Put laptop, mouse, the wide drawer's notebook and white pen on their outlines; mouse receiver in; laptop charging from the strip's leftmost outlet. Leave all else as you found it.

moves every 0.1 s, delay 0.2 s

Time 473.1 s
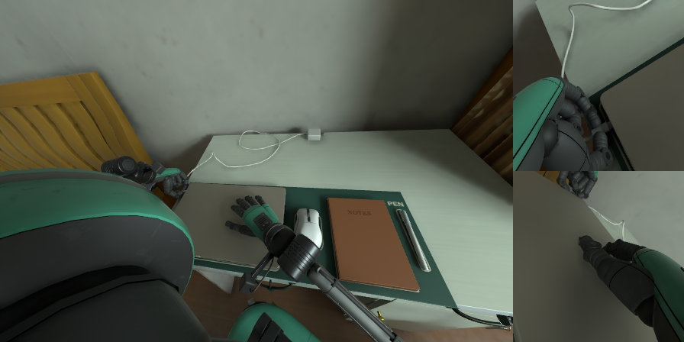C544 R481614312477591535446458573024t568588586i531622614m506632620r480623615l456604600e565594220 L418611348514598483478486403000t518464606i519443607m507455562r490457556l478458551e403580252 E539535

Rr501497502
hold
hold
hold
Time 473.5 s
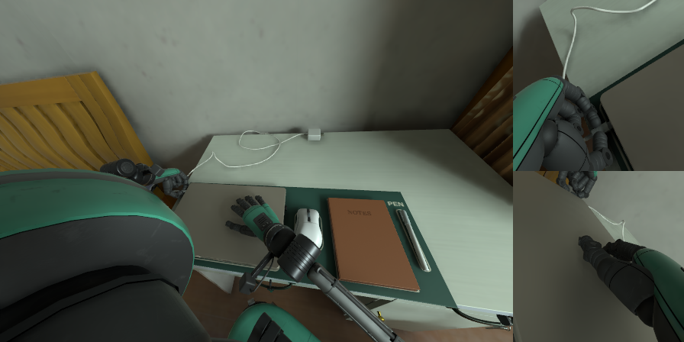C544 R481614312477591535446458573024t568588586i531622614m506632620r480623615l456604600e566594220 L418611348515598486478490403000t518464606i519443607m507455562r490457556l478458551e404581251 E539535

Rr500496502 L501501502500501500500
hold
hold
Ri499494503
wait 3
L502501502499501500500
hold
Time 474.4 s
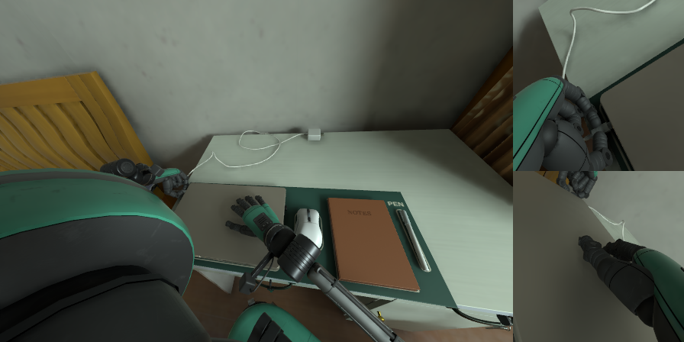C544 R481614312477591535446458573024t568588586i531622614m506632620r480623615l456604600e566594220 L418611348515598486477490403000t518464606i519443607m507455562r490457556l478458551e404581251 E539535

Rr501497503
L501501501
hold
Rr500497501 L501501501500500500500
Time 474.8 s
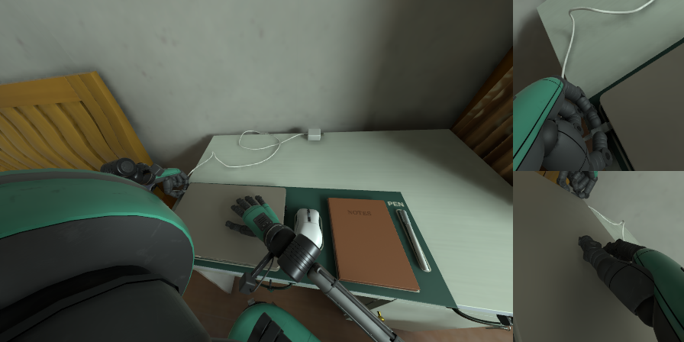C544 R481614312477591535446458573024t568588586i531622614m506632620r480624616l456604600e566594220 L418611349514598486477489403000t518464606i519443607m507455562r490457556l478458551e404581251 E539535

Rr500498501
hold
Rr501496502
Ri500494503r501496501 L502501501
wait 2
Rr500496502
